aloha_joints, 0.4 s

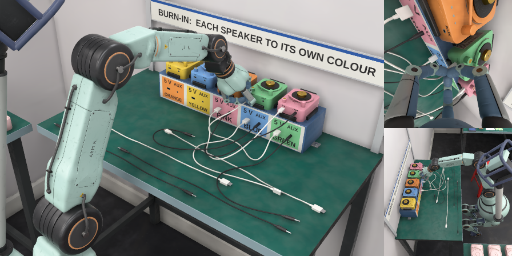R joints 6 4 91 -11 37 55, 612 -90 123, 55 -19 -81, 45 -75 49, 0, tips 0 -9 133, 5 3 131, -8 4 134. Torso joints 11. Base. Camera -480 -704 828, 67 50 -54, 60 -80 1
[0.103, 0.064, 1.588, -0.195, 0.644, 0.957, 0.00, 0.000, -0.009, 0.133, 0.005, 0.003, 0.131, -0.008, 0.004, 0.134, 0.011, 0.000, 0.000, 0.000]

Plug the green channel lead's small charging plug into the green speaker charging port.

[0.102, 0.075, 1.574, -0.193, 0.641, 0.956, 0.02, 0.000, 0.005, 0.123, -0.008, -0.005, 0.119, 0.009, -0.005, 0.119, 0.011, 0.000, 0.000, 0.000]
